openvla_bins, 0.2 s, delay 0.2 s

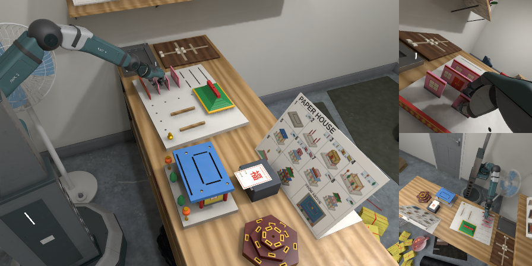R -213 -241 1442, -9 51 85, 91 -31 28, 3, tips 15 38 125, 24 56 125, 7 56 126. Base. Camera 928, 1 -70 -72

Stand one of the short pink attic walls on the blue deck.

127 119 113 118 122 114 0 128 128 128 128 128 128 128 128 128 128 128 128
